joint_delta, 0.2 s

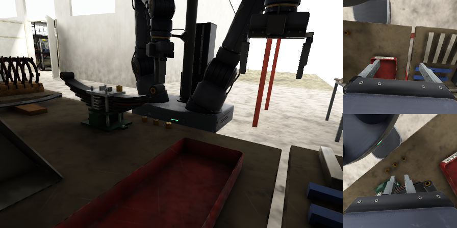R joints -63 33 -17 96 -4 67 81, 327 78 175, 0 0 -100, 52 86 0, 25. L joints 11 4 -10 88 -18 81 -19, 376 424 233, 0 0 -100, 0 100 0, 110. Torso joints 443. Base. Camera 914 484 258, -82 -49 -28, -53 85 5

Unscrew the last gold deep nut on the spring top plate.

R530457448529491501553500
